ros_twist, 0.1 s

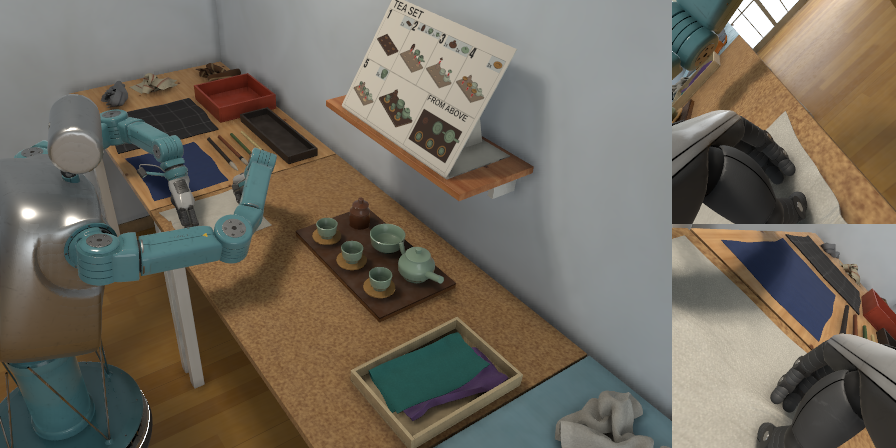R 652 -15 13, 1 -1 -100, 7 100 -1, 21, tips 16 27 123, 21 62 123, 4 65 123. L 464 -3 14, 0 -1 -100, 7 100 -1, 21, tips 16 -33 121, 21 -68 124, 4 -70 124. Base. Camera -92 -1439 1098, 49 64 -59, 80 -60 1

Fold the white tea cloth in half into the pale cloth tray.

right_twist: {linear: {x: 0.000, y: 0.000, z: 0.000}, angular: {x: 0.00, y: 0.00, z: 0.00}}
right_gripper: {position: 0.000}
right_thumb: {thumb_x: -0.001, thumb_y: 0.014, thumb_z: -0.003}
right_index: {index_x: -0.005, index_y: -0.017, index_z: -0.002}
right_middle: {middle_x: -0.001, middle_y: -0.019, middle_z: 0.000}
left_twist: {linear: {x: 0.000, y: 0.000, z: 0.000}, angular: {x: 0.00, y: 0.00, z: 0.00}}
left_gripper: {position: 0.000}
left_thumb: {thumb_x: 0.000, thumb_y: 0.000, thumb_z: 0.000}
left_index: {index_x: 0.001, index_y: 0.020, index_z: -0.004}
left_middle: {middle_x: 0.000, middle_y: 0.022, middle_z: -0.001}
cmd_vel: {linear: {x: 0.001, y: 0.002}, angular: {z: 0.01}}
